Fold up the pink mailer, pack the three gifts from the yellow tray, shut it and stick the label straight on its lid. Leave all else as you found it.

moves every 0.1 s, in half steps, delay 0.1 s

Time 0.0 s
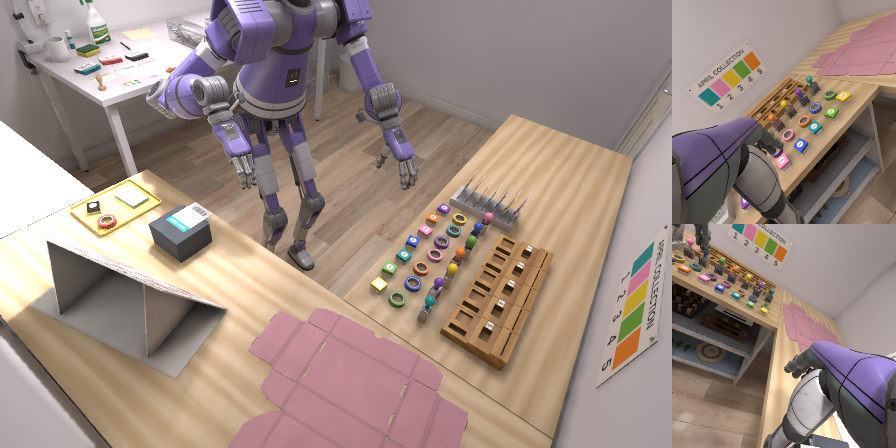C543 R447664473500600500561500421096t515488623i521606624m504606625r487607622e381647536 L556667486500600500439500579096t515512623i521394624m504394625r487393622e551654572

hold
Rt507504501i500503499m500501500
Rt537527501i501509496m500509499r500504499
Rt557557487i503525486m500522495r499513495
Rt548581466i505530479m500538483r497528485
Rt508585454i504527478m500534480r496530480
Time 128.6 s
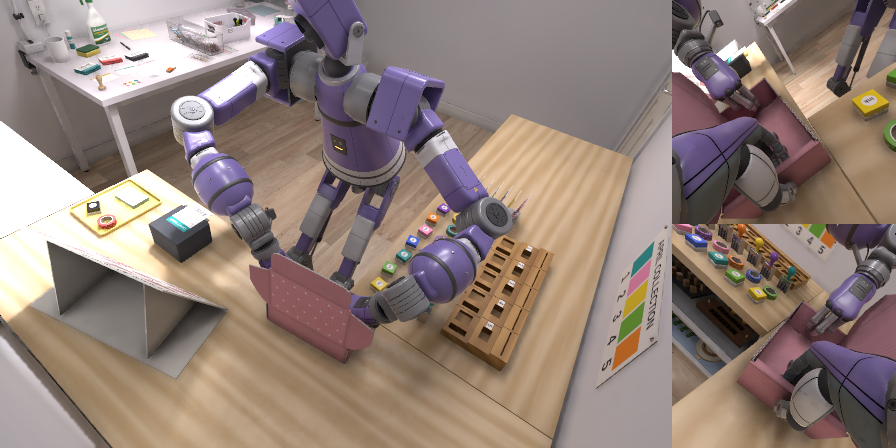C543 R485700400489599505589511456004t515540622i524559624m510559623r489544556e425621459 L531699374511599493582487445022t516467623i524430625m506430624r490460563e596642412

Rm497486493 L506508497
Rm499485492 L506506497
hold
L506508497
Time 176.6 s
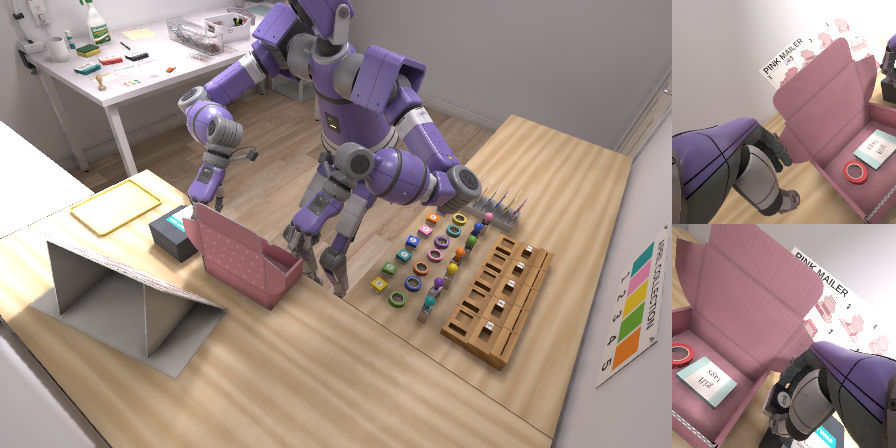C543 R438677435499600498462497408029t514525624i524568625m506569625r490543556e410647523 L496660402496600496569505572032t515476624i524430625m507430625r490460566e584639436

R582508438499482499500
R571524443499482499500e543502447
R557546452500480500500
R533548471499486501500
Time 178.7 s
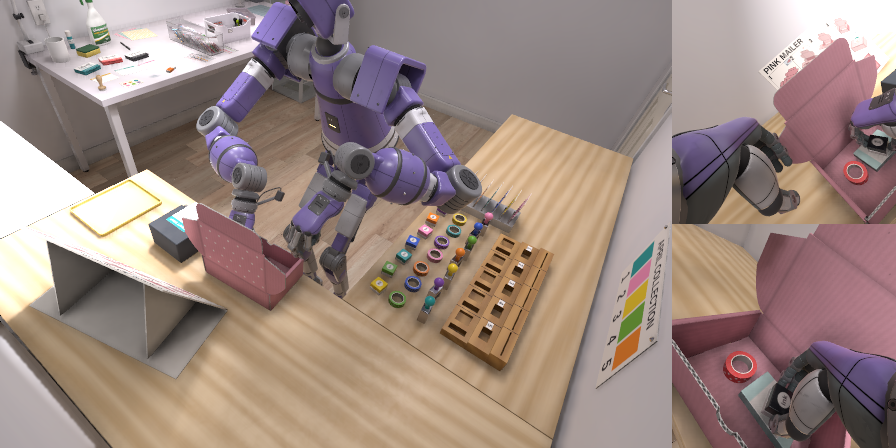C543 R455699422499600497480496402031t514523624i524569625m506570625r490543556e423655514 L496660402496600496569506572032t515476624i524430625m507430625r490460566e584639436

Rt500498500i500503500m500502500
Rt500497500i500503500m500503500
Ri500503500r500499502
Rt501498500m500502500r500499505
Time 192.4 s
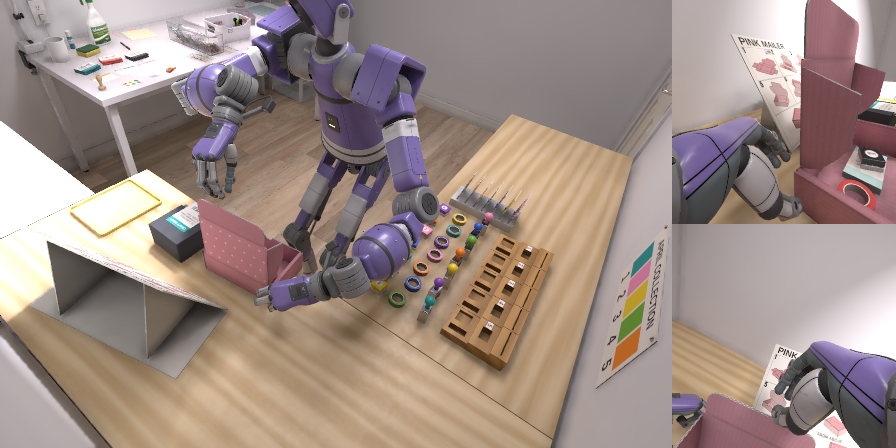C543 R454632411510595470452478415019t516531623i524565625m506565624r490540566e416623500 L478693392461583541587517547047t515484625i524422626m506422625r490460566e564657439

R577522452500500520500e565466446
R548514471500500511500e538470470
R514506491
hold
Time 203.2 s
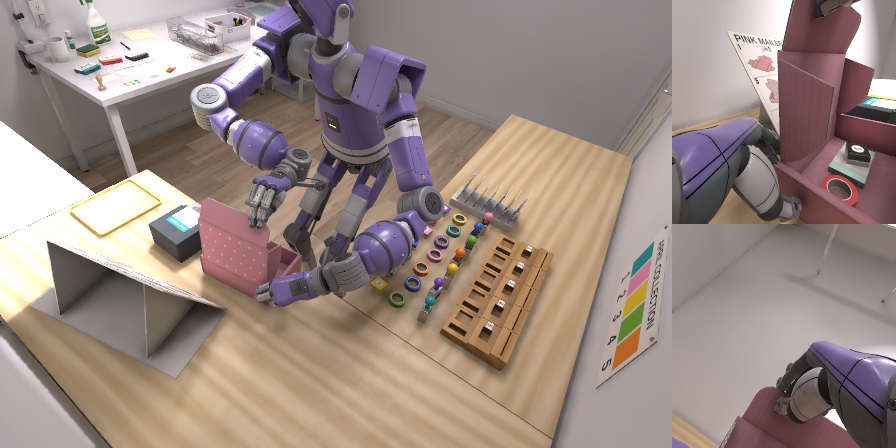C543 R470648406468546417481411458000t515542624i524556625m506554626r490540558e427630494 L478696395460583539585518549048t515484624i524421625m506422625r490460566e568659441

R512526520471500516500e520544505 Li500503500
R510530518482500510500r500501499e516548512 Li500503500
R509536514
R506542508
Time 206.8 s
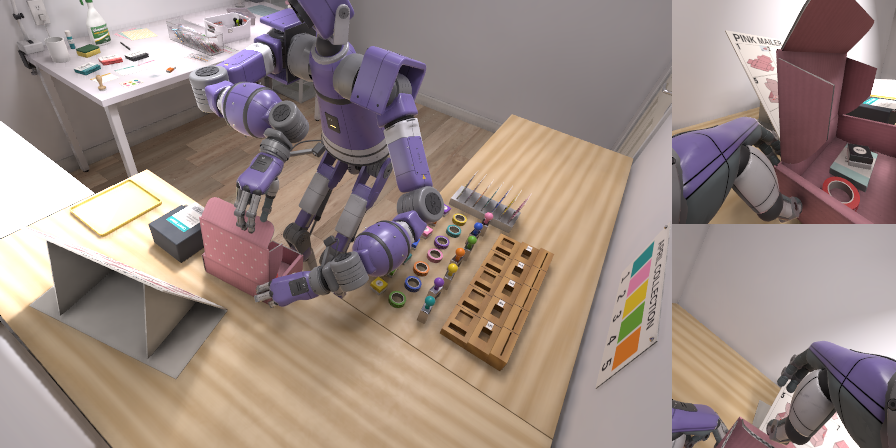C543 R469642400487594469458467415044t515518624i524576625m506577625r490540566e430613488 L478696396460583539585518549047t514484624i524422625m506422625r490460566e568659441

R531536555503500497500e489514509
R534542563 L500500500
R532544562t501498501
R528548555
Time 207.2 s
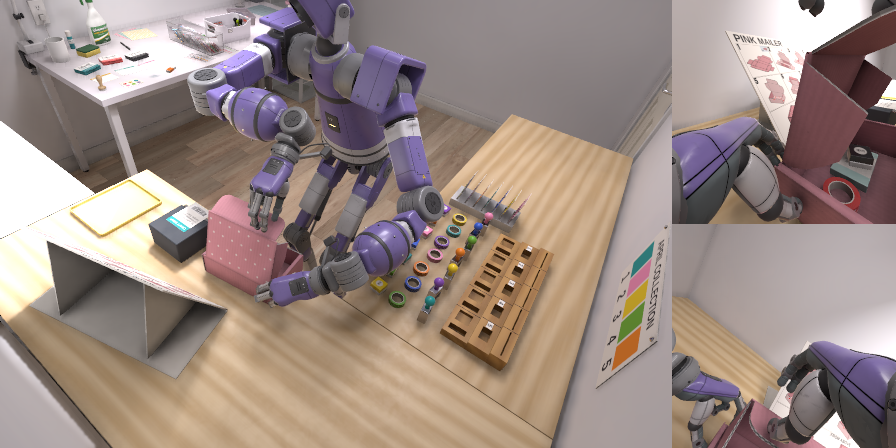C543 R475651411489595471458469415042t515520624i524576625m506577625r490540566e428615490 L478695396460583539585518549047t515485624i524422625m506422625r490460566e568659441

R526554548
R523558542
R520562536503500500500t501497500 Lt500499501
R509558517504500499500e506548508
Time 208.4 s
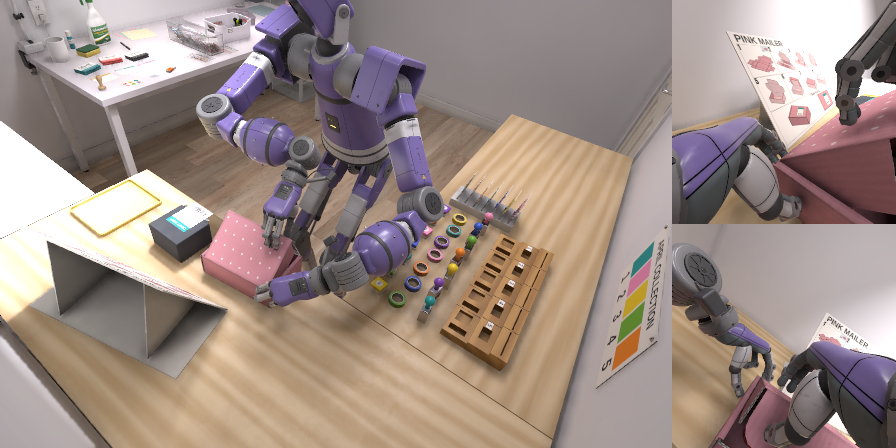C543 R479674419490596474458473414049t515513625i524576625m506577625r490540566e430635494 L478695395460583539585518549048t515484624i524420626m506422625r490460566e568659441

Rt500509499 Li500504499
Li500505499
Rt500508499
Rt500507500
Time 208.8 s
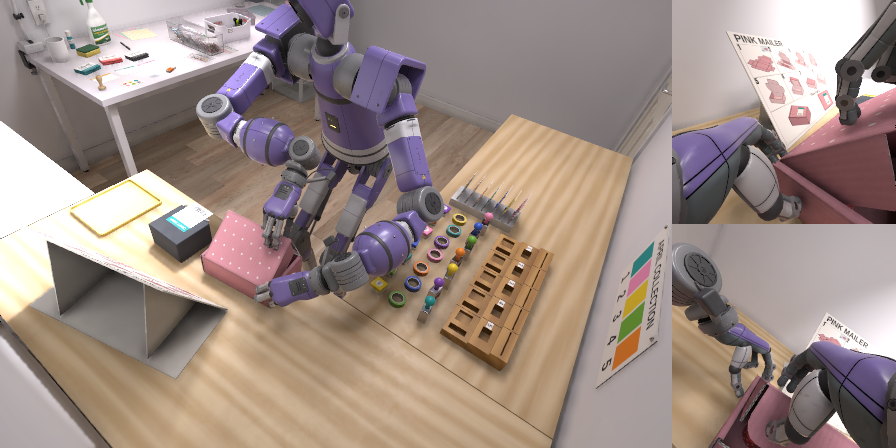C543 R479674419490596474458473414045t515517624i524576625m506577625r490540566e430635494 L478695395460583539585518549047t515484624i523420625m506422625r490460566e568659441

Li500505500
Li500506500
hold
Li501506500
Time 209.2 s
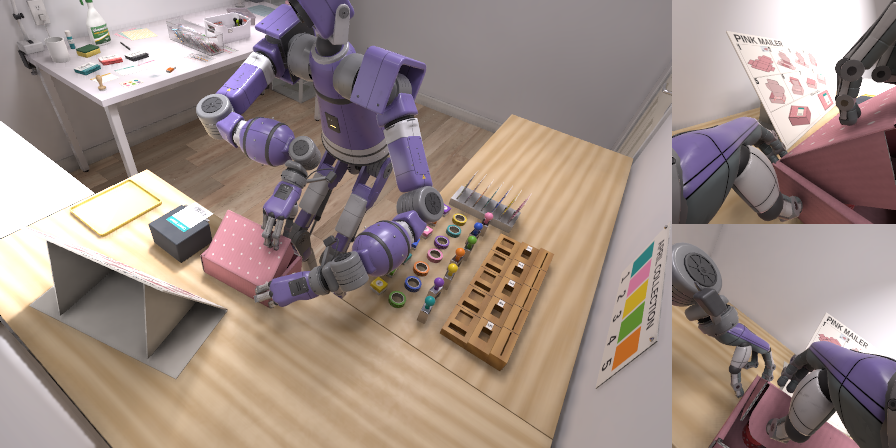C543 R479674419490596474458473414043t515519625i524576625m506577625r490540566e430635494 L478695395460583539585518549047t515484624i523421625m506422625r490460566e568659441

hold
R497508494 Li500507499
R496524493494502503500t501504499 Li500507499
R497538497487504507500e510538513
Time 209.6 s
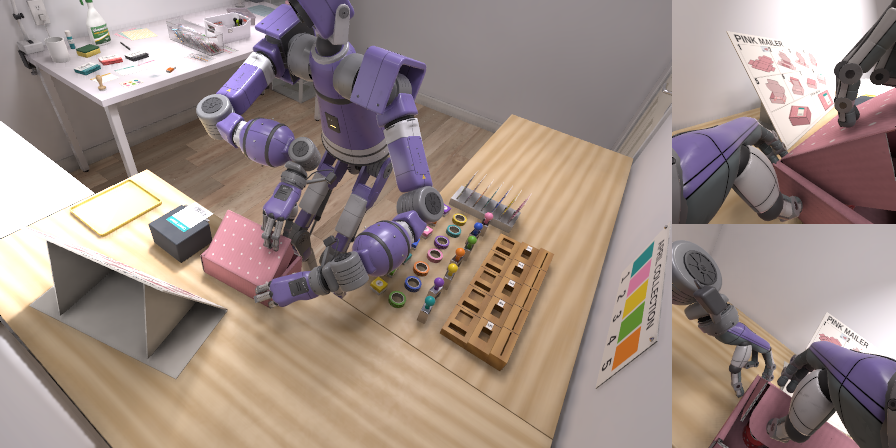C543 R479676419490596473457471414043t515519624i524576625m506577625r490540566e431637494 L478695395460583538585518550047t515484624i524421625m506422625r490460566e568659441

R500538503480502512500t501503499e513550518
R503532508476500513500t501503500 Li500507499
R506528511475500515500
R506524511480502512500e512536517
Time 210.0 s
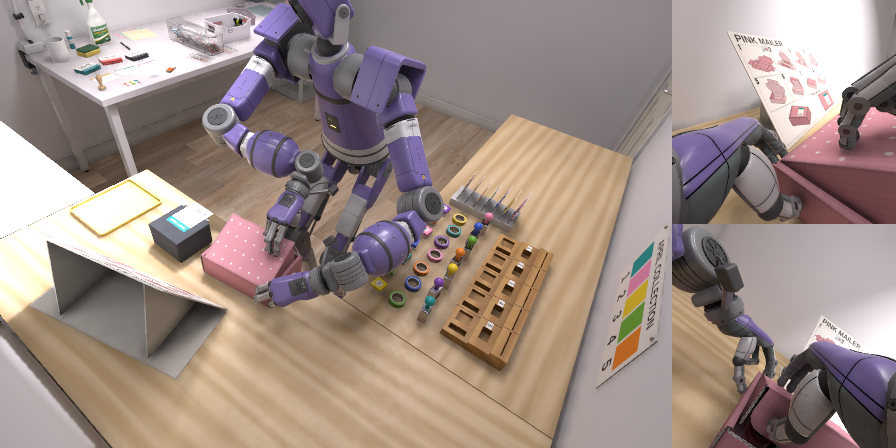C543 R479682420482590461460457419043t515518624i524576625m506577625r490540566e432644497 L477695395460583538585518550047t515484624i524422625m506422625r490460566e568659441

R503516506499502501500t500503500e510530515
R500508503515500493500e504512507
R500504500521500490500t500503500i500499501e499494496
R500506500524502490500i500500501m500499500e498484487 L506492497499498499500i500505500
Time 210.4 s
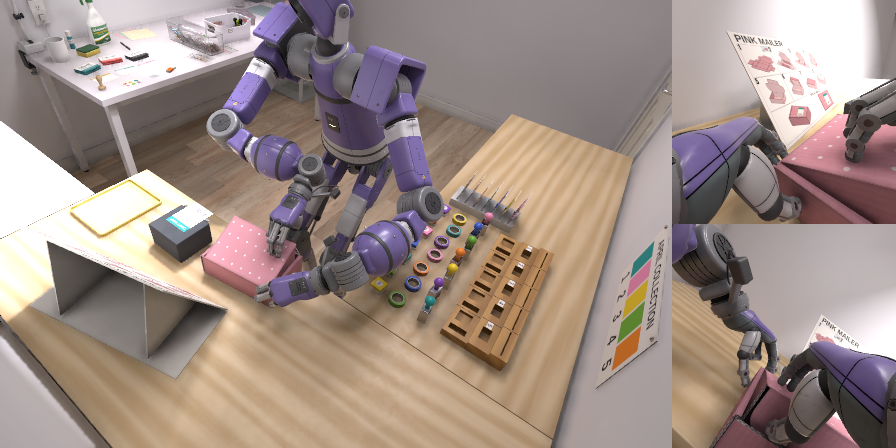C543 R481685422483592464459461418047t515516625i524577625m506578625r490540566e434648499 L478695395460583539585518549046t515484624i524423625m506422625r490460566e568659441

R500508500527502487500t500509499i499498500m500497500 L518468481491492495500
R500508500528500485500i499497499m500496499r500501498 L533446474486488492500
R500510500528500485500r500500497 L546438486483486492500i500501500
R500512500525500485500t501508499i500497500m500495499r500500497 L551442508483486492500i500496500
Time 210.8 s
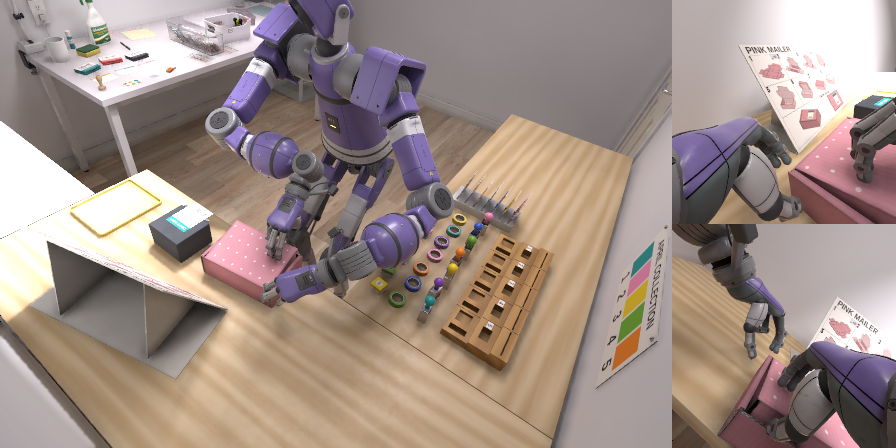C543 R481686422491598481456479413044t515519624i523576625m507579625r490540564e434647498 L483687391462588529582518554044t515484624i524428625m506422625r490460566e573655440

R499512499525500485500t501509499i500496500m500494500r500500497e503490494 L554444522483486489500i500495500
R499512499522500488500r500500497 L554448527484486490500
R499510499513500493500t500504499r500500497 L556448531484486490500
R500510503t500498500i500499500m499500500r500501498 L546458530486490492500
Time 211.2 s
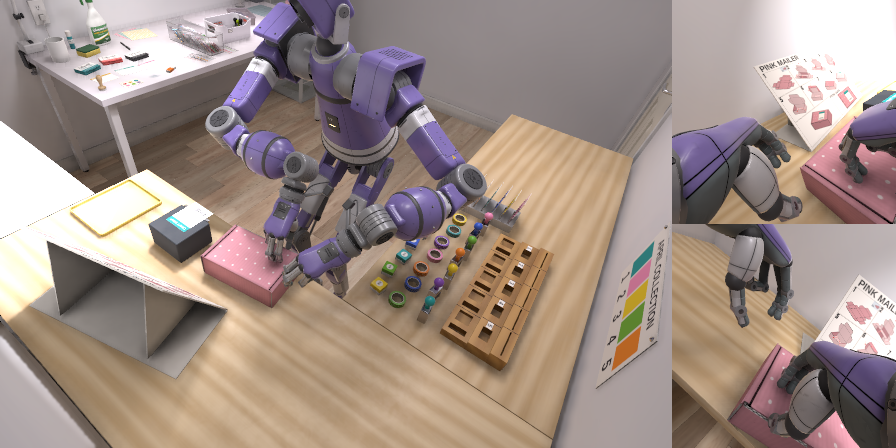C543 R481688423500600497454498411033t516525624i523573625m507574625r490540560e435645496 L495676396466593513577520561046t515484624i524423625m506422625r490460566e590642443

R500508503t500496500i500501500m500501500 L520476517
Rt499495501r500501501 L504494504
Rt499494501r500499507
Rt499493501i500503500m500503501r500499506
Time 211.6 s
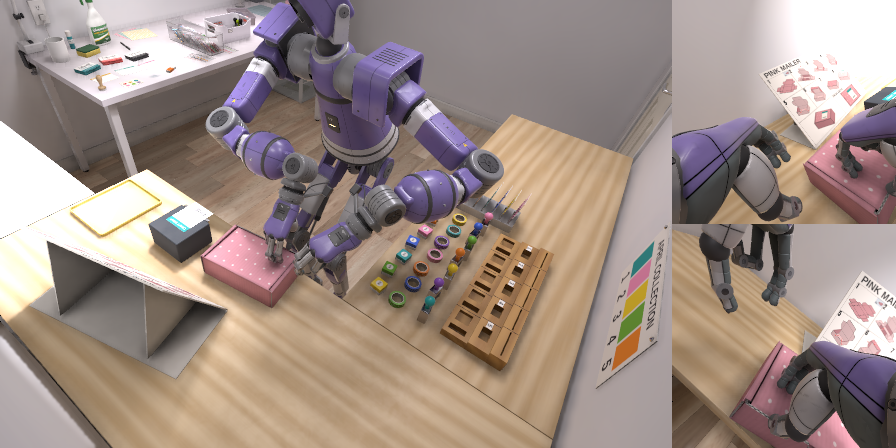C543 R481689423501600498455498411036t515523624i523573625m506574625r490541560e435646497 L499671399468594508576521562046t515484624i524423625m506422625r490460566e598633446

Rt500493500r500499505
R500500500t500496500i501504500m500503501 Lt500498500i500501500m500501500
R499468499t500499500i501503501m500503501e488468486 L489500500497512497500t500495500i500505500m500504500
R497428500t500503500i500500501m500501501e480436475 L475496503494528492500
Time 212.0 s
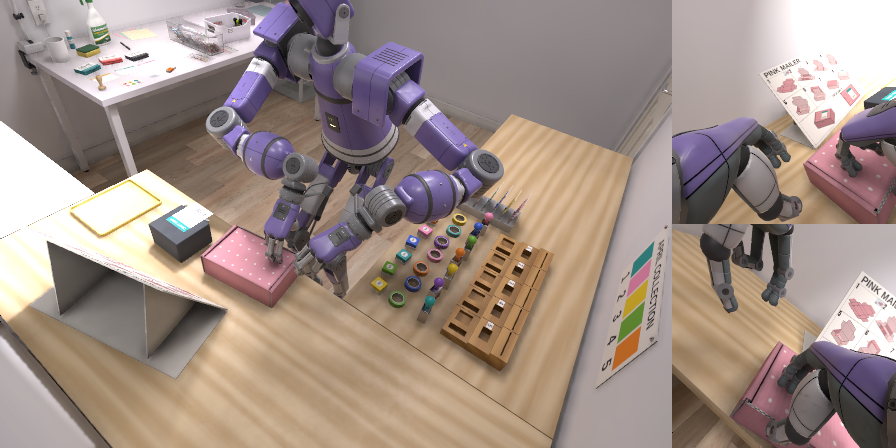C543 R481686423501600498455498411046t515516624i524577625m506577625r490540566e434643496 L498671399469595508578520559043t515482624i524424625m506424625r490460566e598633445

R482434519490502507500t500506500i500496500m500495500e467448494 L470494505493534490500t500496500i500504500m500504500
R463470542476506516500i500494500e455484521 L470494505491534492500t500496500i500503500m500504500
R453492555471508519500t500505500i500494500m500494500e453504535 L469494506491536492500t500494499i500503500
R450494558469508520500t500504500i500495500e454508539 L468494508491538489500t500501500i500501500m500500501
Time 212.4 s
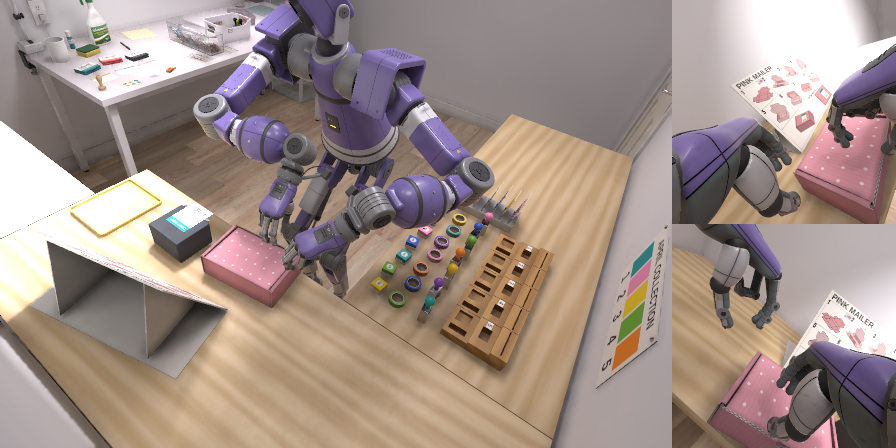C543 R476677429493599486453484413036t515521624i524573626m506572625r490540566e428637496 L493670400478597509591517538034t515477624i524429625m506428625r490460566e592635440

R453496555469508520500t501507499i499496499m500496499r500500499e461508538 L469494506491536489500t500494499i499503499m500503499
R452498556469508520500t500499500i500499500m500499500e464508537 L469496506491536492500t502481495i499509498m500510497r500500498
R452498556469508520500t500500501e468508536 L470494505491534492500t500500501i500500501m500501500r500500501
R450498558468508522500t500499500e471508536 L469494506491536489500r500500501
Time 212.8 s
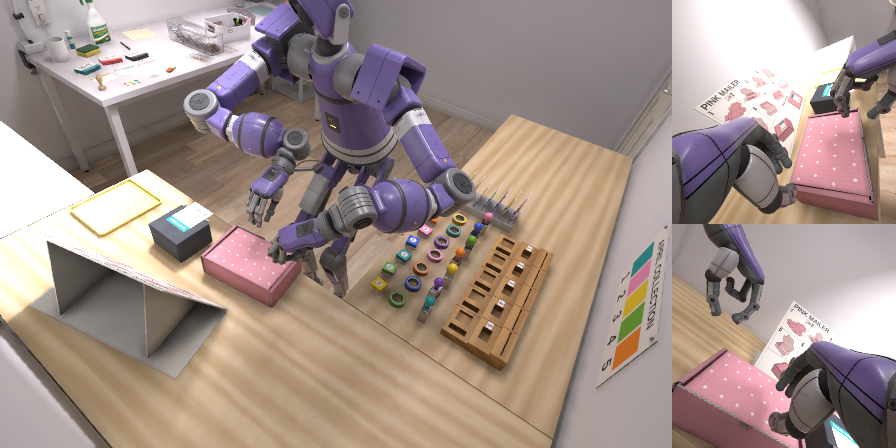C543 R463676442475589462452454425030t515524624i524569626m506569625r490540566e417639507 L486669401488599507599511507015t516465622i523435624m506435624r490460565e577641433

R452500556469508520500r500500501e475508534 L469494506491536489500t499511503
R452502553472508520500e478516540 L469496506491534492500i500498500
R450504555476508516500e474528558 L469496506491536492500t500502500
R452502553483504512500e469532576 L470494508493534490500
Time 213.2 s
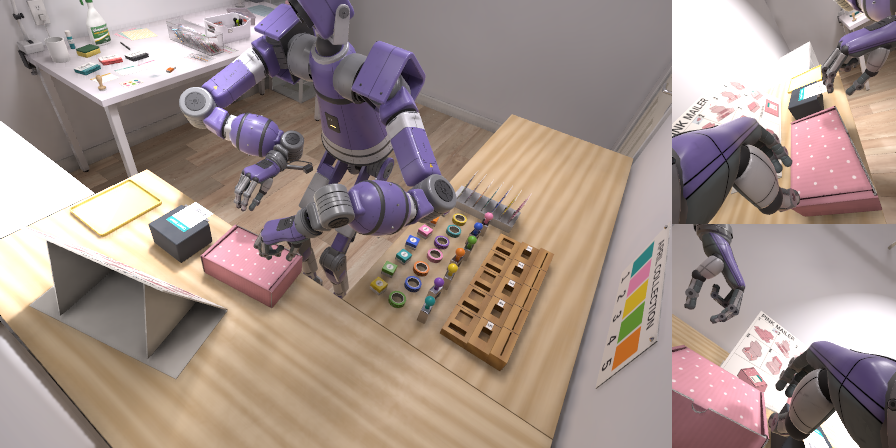C543 R453675452462576447456435438029t515525624i524569626m506569626r490540566e412640513 L480668402496600503598504483030t515476625i523430626m506430625r490460566e568642429

R447502552490502507500e465526588 L480496506496522493500
R449504550e466518595 L492498503497508497500
R450502549e469510601
R449502550e474502605
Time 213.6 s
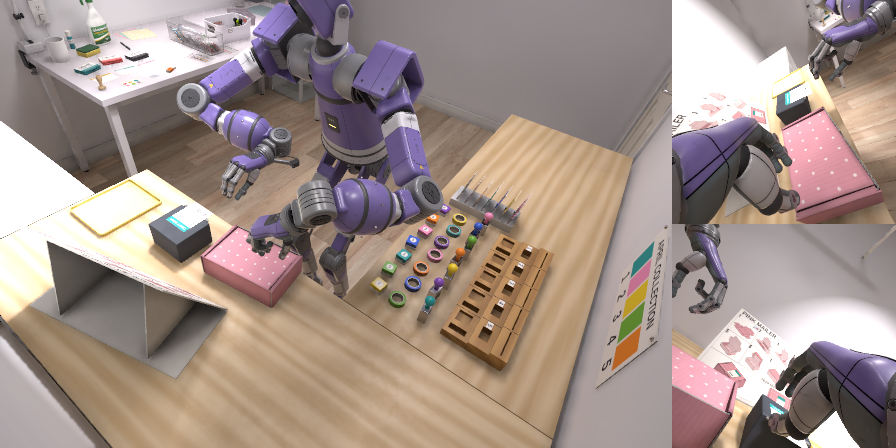C543 R441676463458571443458429443029t515525624i524569626m506569626r490540566e405646532 L477667403501600500595499469031t515476625i523430626m506430625r490460566e559641426

R447502549e475488598
R447502549e476472588
R465502533
hold
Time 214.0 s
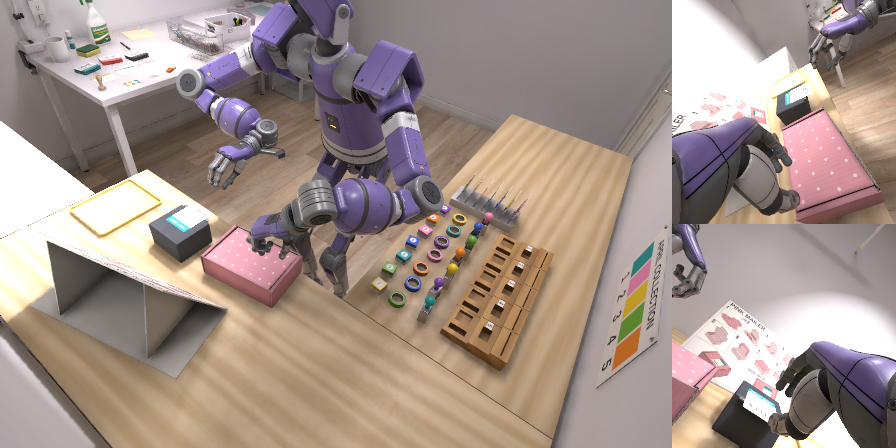C543 R430676474458571443458429443029t515525624i524569626m506569626r490540566e398642556 L477667403500600500595500469031t515476625i523430626m506430625r490460566e559641426

L501502499
hold
R499502499
R491522489490502507500
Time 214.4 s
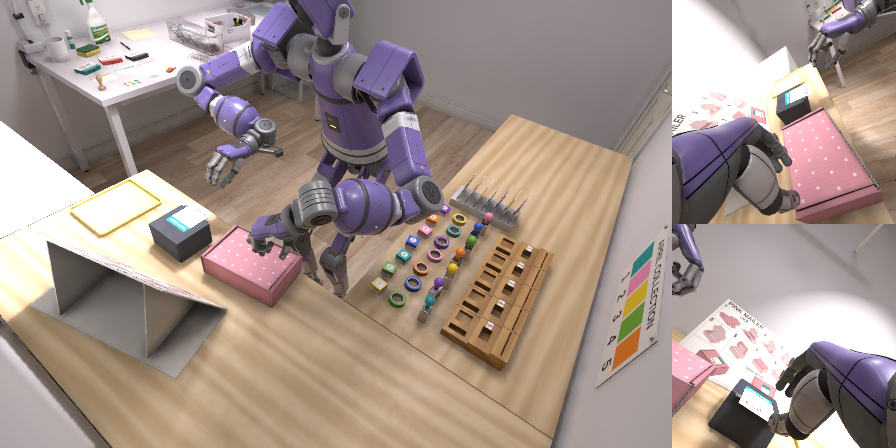C543 R430676474458571443458429443029t515525624i524569626m506569626r490540566e398642556 L477667403500600500595500469031t515476625i523430626m506430625r490460566e560641426

R485546475479502516500
R481558468475500520500e522538471
R480560466475500520500e525538466
R480540466482500513500
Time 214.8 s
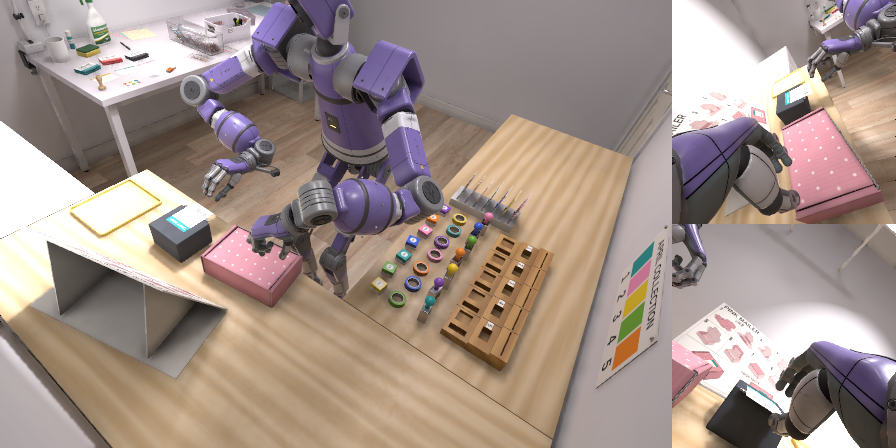C543 R425687467449553432469415457029t515525624i524569626m506569626r490540566e403650551 L477667403501600500595500469031t515476625i523430626m506430625r490460566e560641426

R480516469
R477504469
R477502469
R484500479
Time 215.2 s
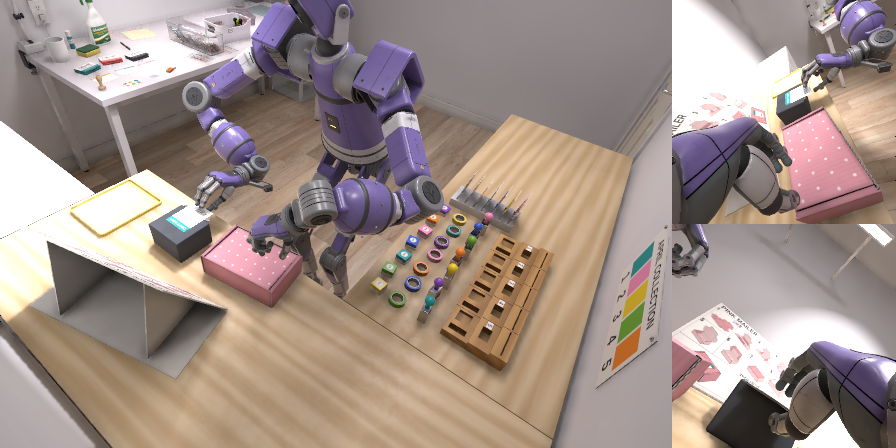C543 R421689461448550431470413460029t515525624i524569626m506569626r490540566e404651548 L477667403500600500595500469031t515476625i523430626m506430625r490460566e560641426

hold
hold
Ri500497500m500498500
Rt500503501i500494500m500495500
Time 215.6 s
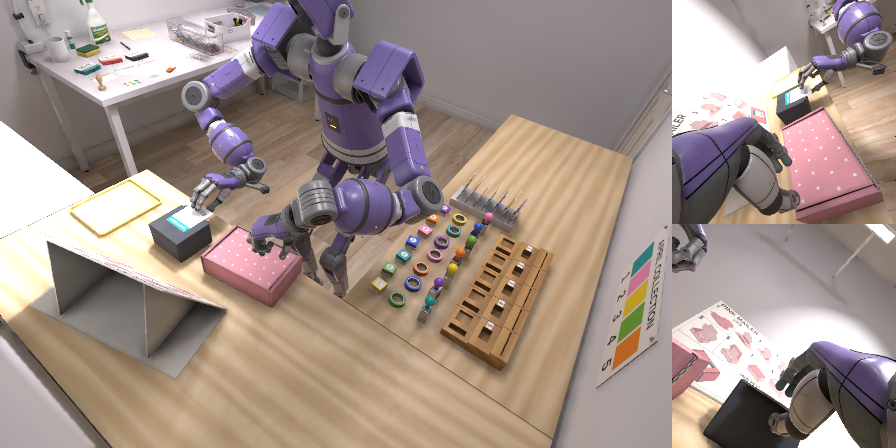C543 R420689459448550431470414460029t515525624i524569626m506569626r490540566e404650548 L477667403500600500595500469031t515476625i523430626m506430625r490460566e560641426

Ri500494500m500494500
Rt500504501i500494500m500494500
Rt500506500i500494500m500494500
Rt500506500i500494500m500494500
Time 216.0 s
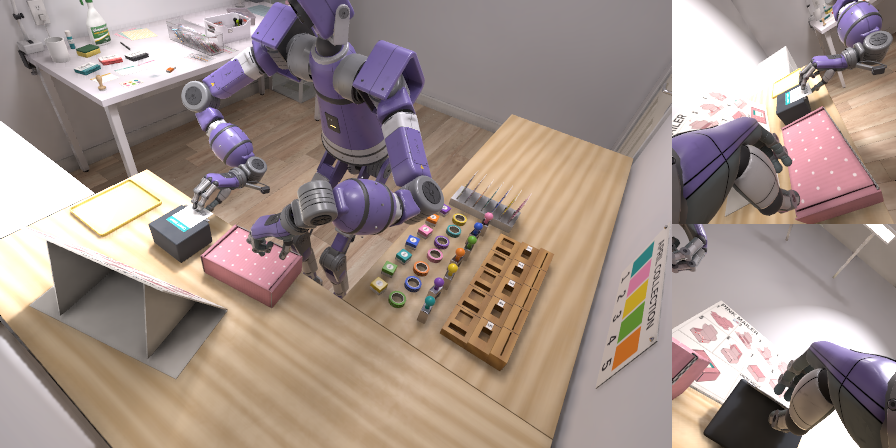C543 R420689460448550431470414460018t515528625i524562626m506562626r490540566e403650548 L477667403500600500595500469031t515476625i523430626m506430625r490460566e560641426

Rt500507500i500493500m500494500
Rt499506500i500493500m500494500
Rt499506499i500494499m500494499
Rt500507499i499498499m500499499
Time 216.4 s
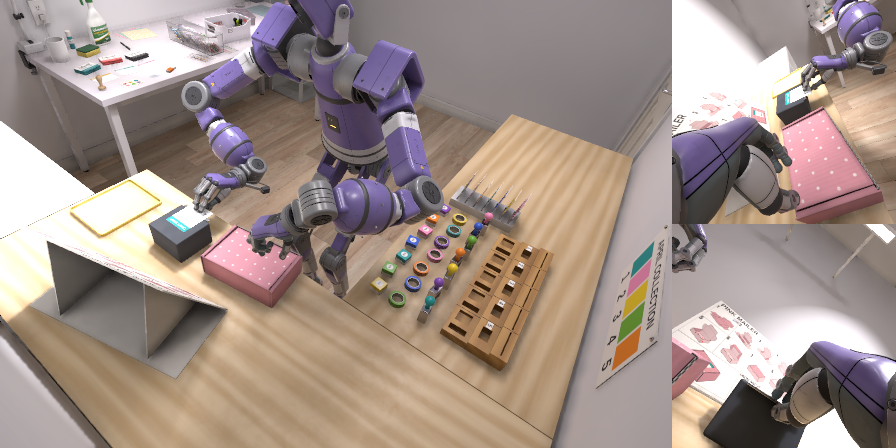C543 R420689460448550431470414460004t515536625i524554627m506555626r490540566e403650548 L477667403500600500595500469031t515476625i523430626m506430625r490460566e560641426

Rt500506499
Rt500506498i498494498m500496498r500500499
R499502499t501509497i498489497m499492497r500500497
Rt501512495i497487496m499490496
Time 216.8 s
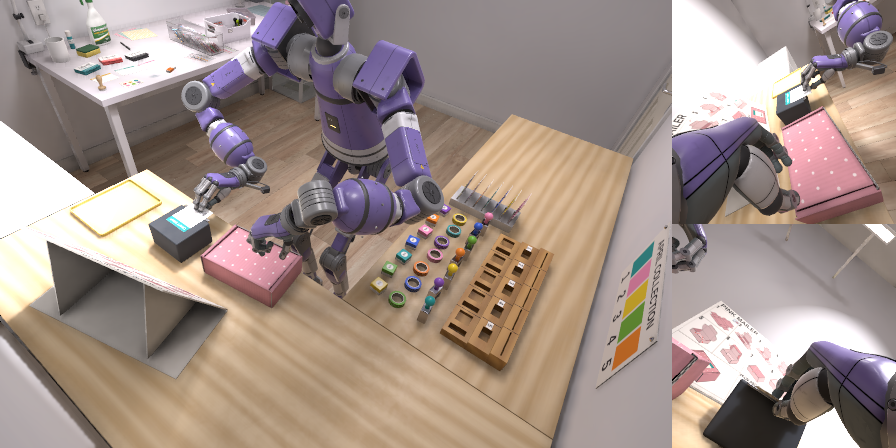C543 R420689460448550431470413460001t515539624i524555626m507555626r490540566e403650548 L477667403500600500595500469031t515476625i523430626m506430625r490460566e560641426

Rr500500497
R501496501r500500497
R504484507i498490496r500500497e494490500
R507474510r500500497e492486503
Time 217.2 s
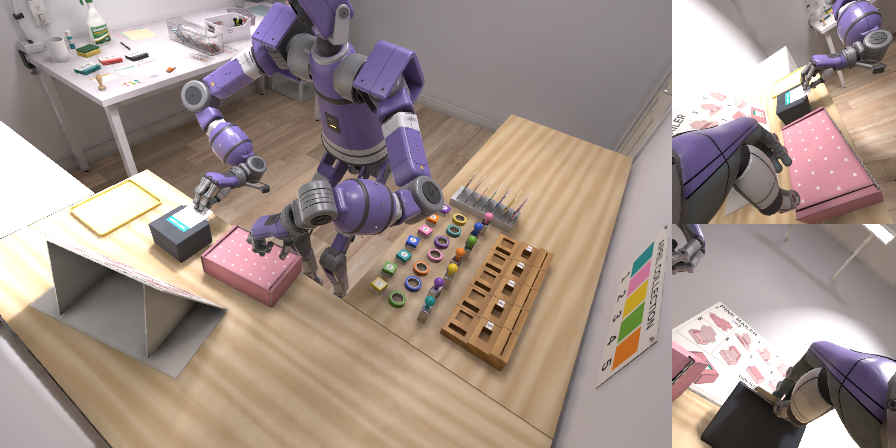C543 R420687459448550431470413460000t515540624i523552626m506552625r490540561e403649548 L477667403501600500595500469031t515476625i523430626m506430625r490460566e560641426

R510466513t502512496r500501497e492486506
R507464510i498493497r500501497
R506468508
R503478506
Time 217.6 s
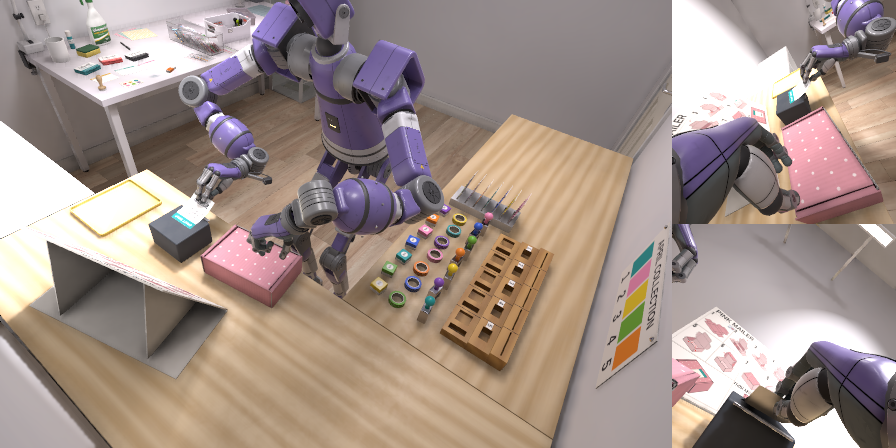C543 R422680462448551431470414459000t515540624i523551625m506552625r490541558e401646549 L477667403500600500595500469031t515476625i523430626m506430625r490460566e560641426

R501490501r500501499
hold
hold
R506460494500498500500r500501499
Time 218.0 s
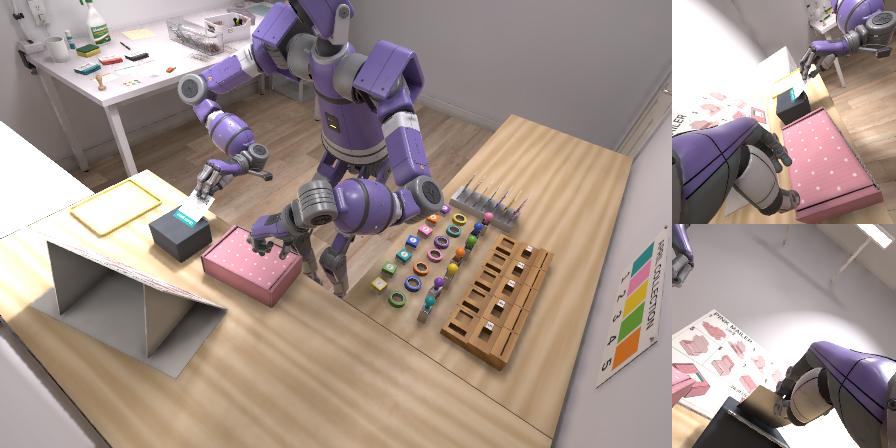C543 R422679462448550431470414459000t515540624i523551625m506552625r490542557e401646550 L477667403500600500595500469031t515476625i523430626m506430625r490460566e560641426

R517426486500494500500e484470490
R539438465501494499500e496484460
R558470445501494499500e517510433
R568488435500494500500e530522420
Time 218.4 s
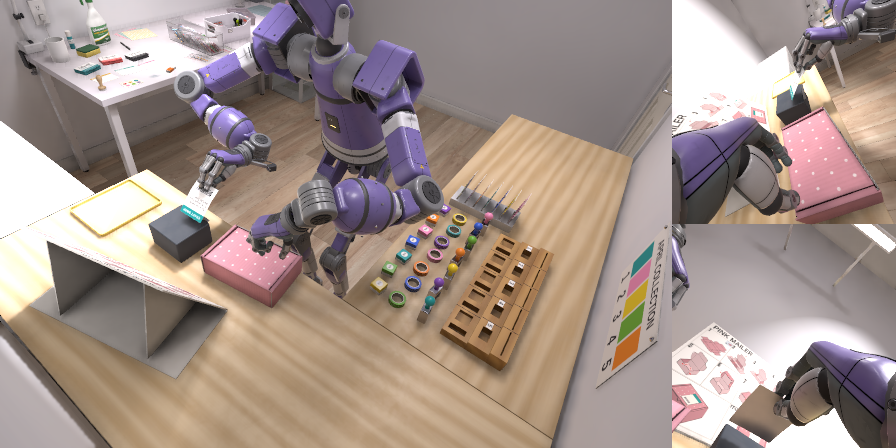C543 R428667457451551429471414458000t515540624i523551625m506552625r490543556e399643546 L477667403500600500595500469031t515476625i523430626m506430625r490460566e560641426

R569500434500494500500e537526422
R571504435501492499500e542524424
R571506435503492500500e547522428 L500498500500502503500
R571508435501494499500e551520433
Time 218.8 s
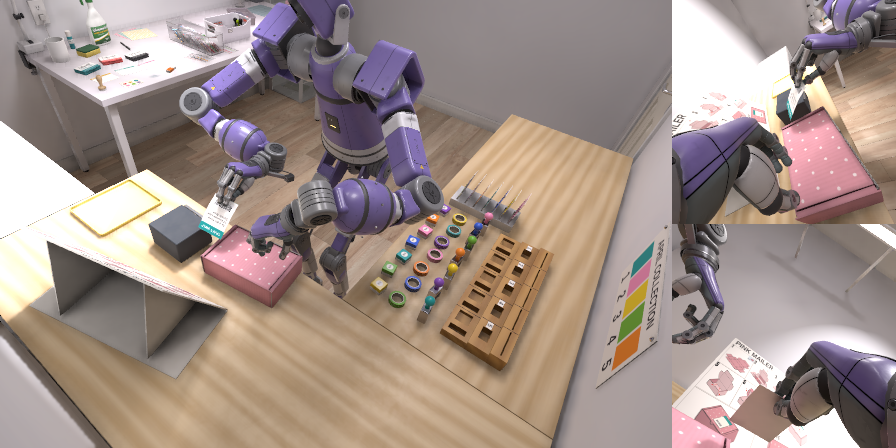C543 R444667442455552427473414456000t515540624i523551625m506552625r490543556e407648529 L477667403500600500595500469031t515476625i523430626m506430625r490460566e560641426

R572508434501494499500e555516434 L500500500500500500500
R571508435501492499500e555512440
R567506439501492499500e554510447
R542504462
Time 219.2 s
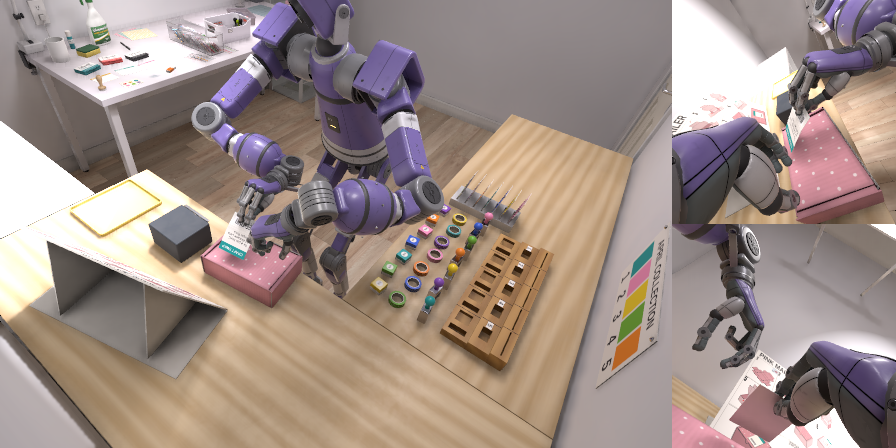C543 R461669426459553426475415453000t515540624i523551625m506552625r490543556e423652511 L477667403500600500595500469031t515476625i523430626m506430625r490460566e560641426

R514502488
hold
hold
R496512493497502497500 L494506503
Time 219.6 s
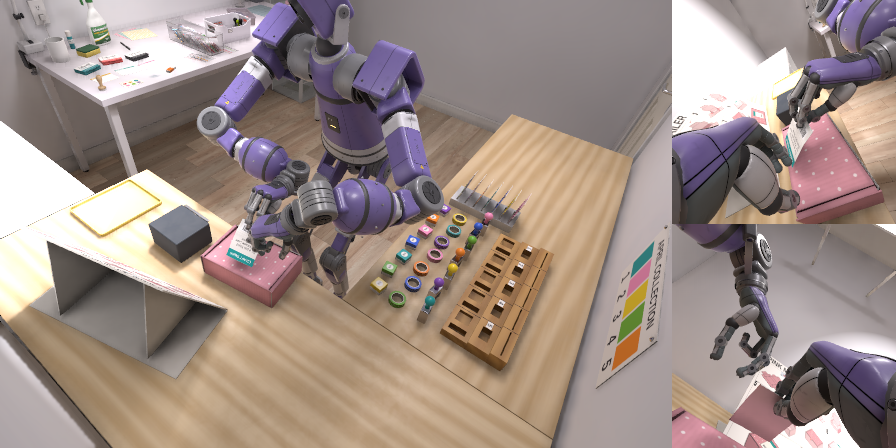C543 R463669424459553426475415453000t515540624i523551625m506552625r490543556e424653510 L477667403500600500595500469031t515476625i523430626m506430625r490460566e560641426

R494524489496506496500t501512496i499494498 L487512507
R497530497 L482514510
R502530510499502499500 L482514510
R506528517497500500500 L485514510
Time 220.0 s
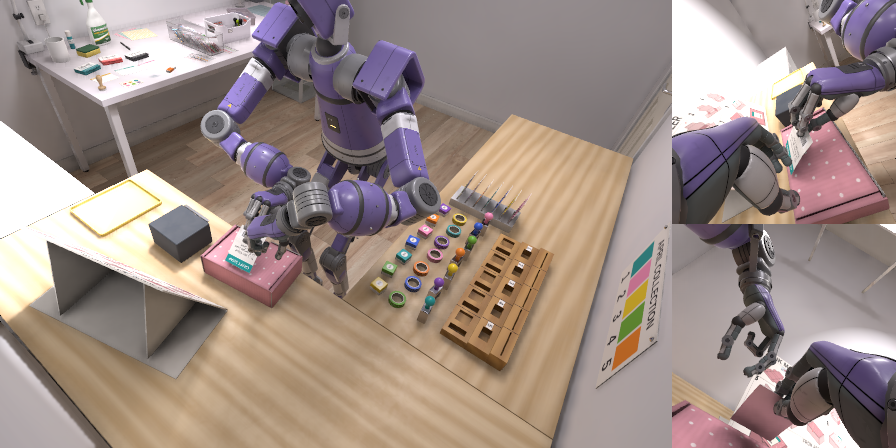C543 R462674423459553426472415455000t515540624i524551626m506552625r490543556e426655510 L474670405500600500595500469031t515476625i523430626m506430625r490460566e558643427

R509526517493500502500 L485512510
R510526515492500503500 L483512509
R507524513492500506500 L485514507
R506524511493500504500e512520514 L483514509
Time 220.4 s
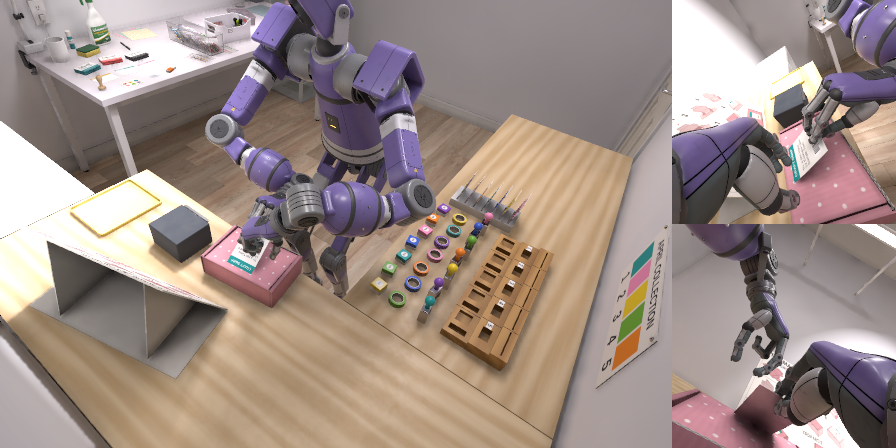C543 R464680427458548423473412460000t515540624i524551626m506552625r490543556e429659513 L471672407500600500595500469031t515476625i523430626m506430625r490460566e556644427

R504522510496500501500e512522517 L482514510
R504520510499500501500 L483512509
R503518506 L486512509
R503512503
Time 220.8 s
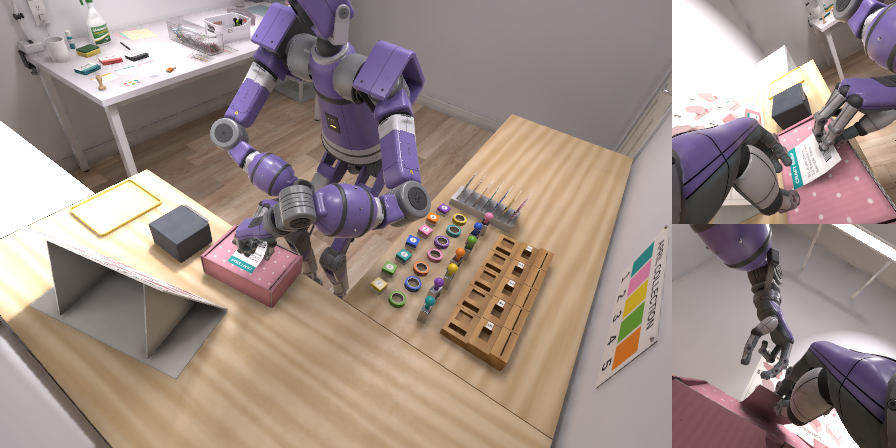C543 R465685429457545422475411462000t515540624i524551626m506552625r490543556e432664516 L466676409500600500595500469031t515476625i523430626m506430625r490460566e553646428

hold
R500500500 L500500500
hold
L496502501
L475514509
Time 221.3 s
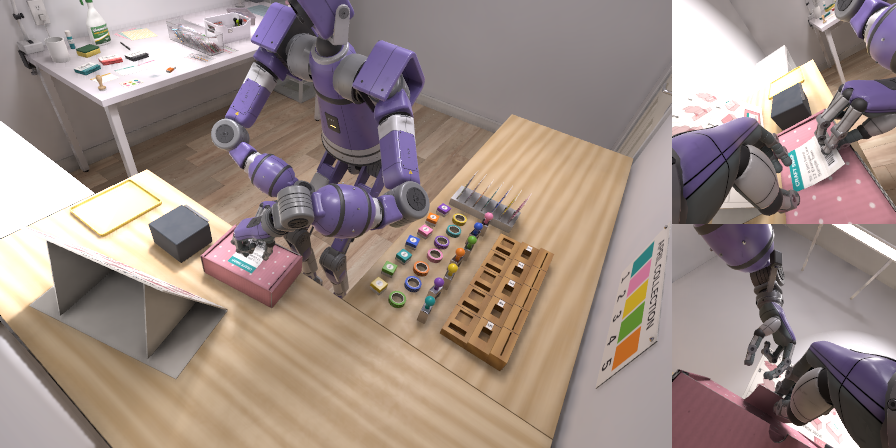C543 R465685429457545422475411462000t515540624i524551626m506552625r490543556e432664516 L466676409500600500595500469031t515476625i523430626m506430625r490460566e552647428

L456528516
L457546519
L471552513
L485544507
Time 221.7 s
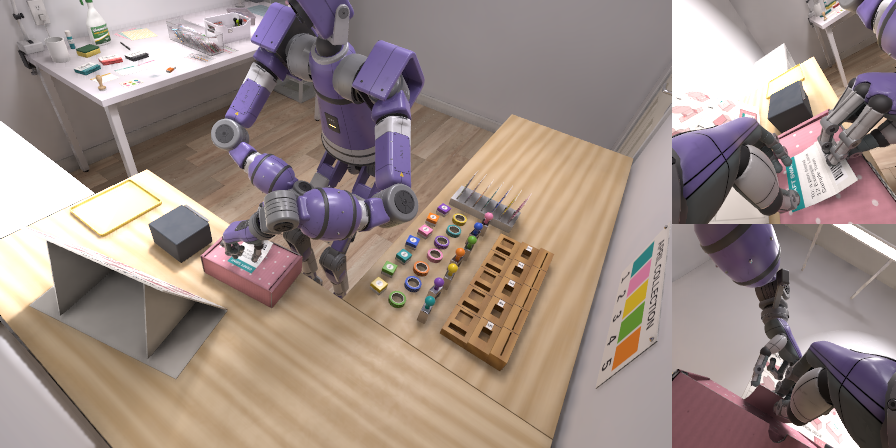C543 R465685429457545422475411462000t515540624i524551626m506552625r490543556e432664516 L458684412500600500595500469031t515476625i523430626m506430625r490460566e547650429

L496526501
L503518500
Rt500509497i499495498m500496498 L503514500
R499496499t500503499i499498499m500499499 L503516500
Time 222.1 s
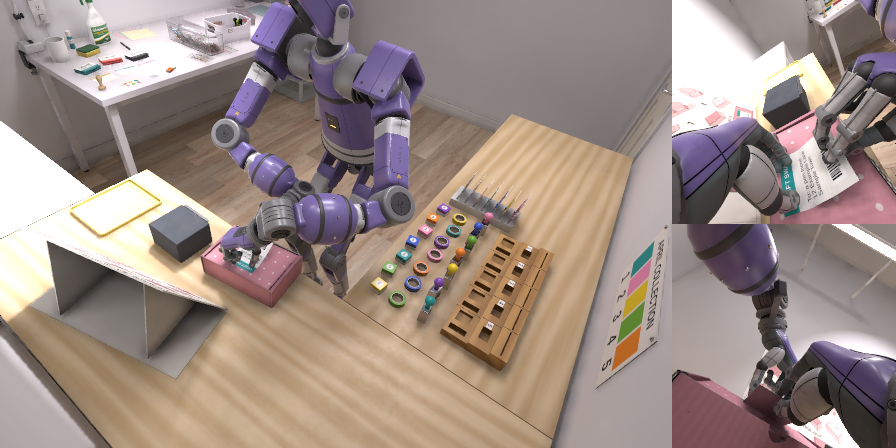C543 R465685429457545422475411462000t515540624i524551626m506552625r490543556e432664516 L457688413499600500595500469031t515476624i523430626m506430625r490460566e546652431

R499494499t500499500i500501500m500501500
R499492496t500499500i500501500m500501500
R499494496t500498500i500502500m500502500
R497494497t500498500i500503500m500503500 Lm501499501
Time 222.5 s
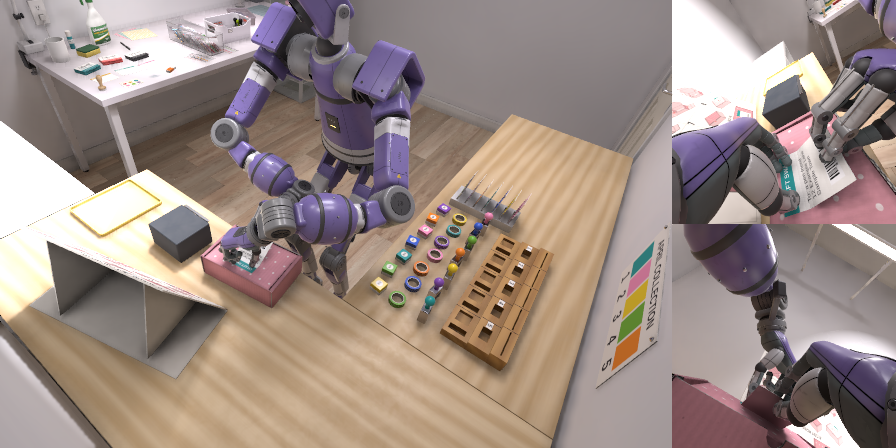C543 R465684429457545422475411462000t515539624i524552626m506553625r490543556e431663516 L457688413500600500595500469032t515476624i523430625m506430625r490460566e546652431

R497494497t500494500i500507500m500506500r500499502 Li501500500
R497494497t500487500i500513500m500511500r500499505
R499494496t500480499i500516500m500515500r500498506
R499494496t500481499i500513500m500512501r500499506 Lm500499501
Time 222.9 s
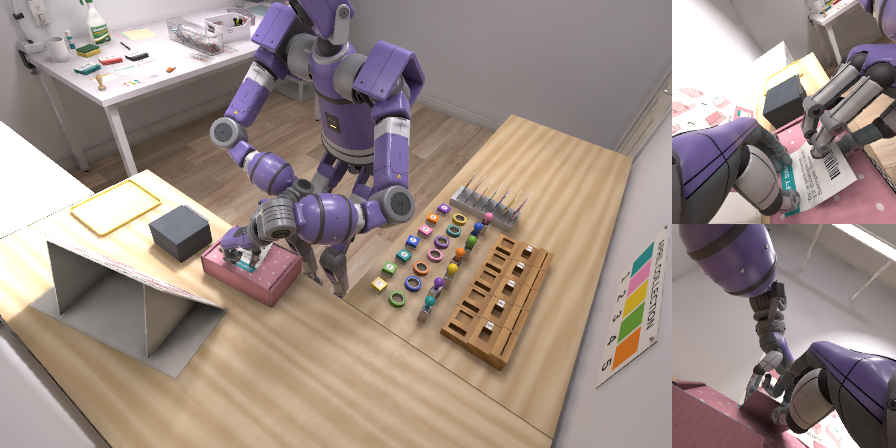C543 R464683428457545422475411462019t515529624i524562626m506562625r490541559e431663516 L457688413499600500595500469031t515477624i524430625m507430625r490460566e546652431

R499496496t501486499r500499505
R499496499
R499494499m500501500r500500502 Li499500500
Rt501500500 Lt499499500
